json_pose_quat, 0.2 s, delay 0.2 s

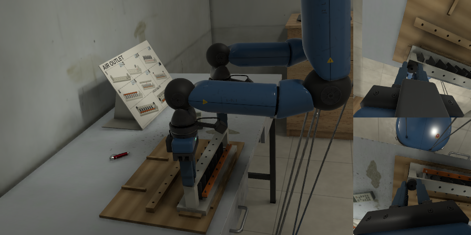R 356 -68 114, 0 0 -100, -36 93 0, 25. L 357 267 114, 0 0 -100, 17 -99 0, 27. Base. Camera 40 1060 645, 36 -85 -39, -93 -34 -10
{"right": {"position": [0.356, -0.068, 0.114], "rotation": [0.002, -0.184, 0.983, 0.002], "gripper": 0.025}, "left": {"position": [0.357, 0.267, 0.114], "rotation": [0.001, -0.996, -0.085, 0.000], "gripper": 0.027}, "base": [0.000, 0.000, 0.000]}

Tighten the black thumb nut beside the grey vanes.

{"right": {"position": [0.354, -0.069, 0.113], "rotation": [0.000, 0.266, 0.964, -0.001], "gripper": 0.000}, "left": {"position": [0.356, 0.267, 0.114], "rotation": [0.000, -0.927, 0.374, -0.001], "gripper": 0.000}}
